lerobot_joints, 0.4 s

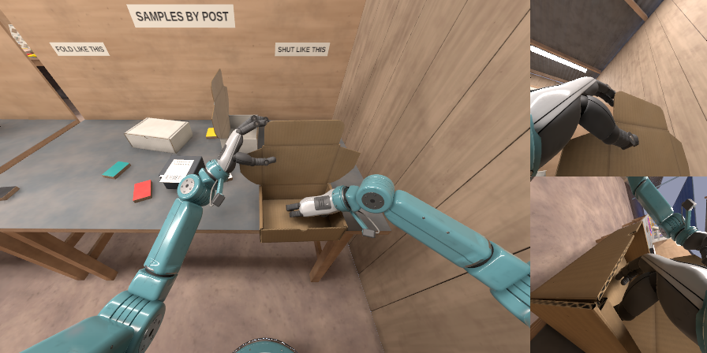R joints 48 46 -49 112 69 -54 -55, 502 -126 798, 45 7 -89, -6 100 5, 62, tips 14 8 124, 21 86 125, 4 85 125. L joints 33 4 -17 97 114 -32 -54, 565 -14 1019, 26 -96 -7, -48 -6 -87, 74, tips 15 -2 124, 21 -91 125, 4 -91 125. Torso joints 218. Base. Head 0 45. Camera 185 0 1274, 71 0 -70, 0 -100 0
{"right_j1.pos": 47.9, "right_j2.pos": 45.8, "right_j3.pos": -49.3, "right_j4.pos": 112.4, "right_j5.pos": 68.7, "right_j6.pos": -53.9, "right_j7.pos": -54.6, "right_grip.pos": 65, "right_thumb_x.pos": 13.7, "right_thumb_y.pos": 8.0, "right_thumb_z.pos": 124.2, "right_index_x.pos": 21.4, "right_index_y.pos": 85.7, "right_index_z.pos": 125.4, "right_middle_x.pos": 3.8, "right_middle_y.pos": 84.9, "right_middle_z.pos": 125.1, "left_j1.pos": 32.7, "left_j2.pos": 4.2, "left_j3.pos": -17.3, "left_j4.pos": 96.6, "left_j5.pos": 113.8, "left_j6.pos": -32.2, "left_j7.pos": -53.5, "left_grip.pos": 77, "left_thumb_x.pos": 14.9, "left_thumb_y.pos": -2.1, "left_thumb_z.pos": 124.3, "left_index_x.pos": 21.4, "left_index_y.pos": -91.3, "left_index_z.pos": 125.1, "left_middle_x.pos": 3.8, "left_middle_y.pos": -91.4, "left_middle_z.pos": 124.9, "t1.pos": 217.7, "forward.pos": 0.0, "left.pos": 0.0, "turn_left.pos": 0.0, "pan.pos": -0.1, "tilt.pos": 44.9}

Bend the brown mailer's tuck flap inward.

{"right_j1.pos": 47.2, "right_j2.pos": 45.4, "right_j3.pos": -49.8, "right_j4.pos": 110.4, "right_j5.pos": 69.7, "right_j6.pos": -53.0, "right_j7.pos": -56.5, "right_grip.pos": 63, "right_thumb_x.pos": 23.6, "right_thumb_y.pos": 10.8, "right_thumb_z.pos": 124.2, "right_index_x.pos": 22.3, "right_index_y.pos": 86.4, "right_index_z.pos": 125.9, "right_middle_x.pos": 3.8, "right_middle_y.pos": 85.2, "right_middle_z.pos": 125.2, "left_j1.pos": 34.5, "left_j2.pos": 1.6, "left_j3.pos": -14.9, "left_j4.pos": 89.3, "left_j5.pos": 125.2, "left_j6.pos": -44.1, "left_j7.pos": -81.5, "left_grip.pos": 78, "left_thumb_x.pos": 15.0, "left_thumb_y.pos": -2.3, "left_thumb_z.pos": 124.3, "left_index_x.pos": 21.4, "left_index_y.pos": -91.5, "left_index_z.pos": 125.1, "left_middle_x.pos": 3.9, "left_middle_y.pos": -91.6, "left_middle_z.pos": 124.9, "t1.pos": 216.8, "forward.pos": 0.0, "left.pos": 0.1, "turn_left.pos": 0.0, "pan.pos": -0.1, "tilt.pos": 44.9}
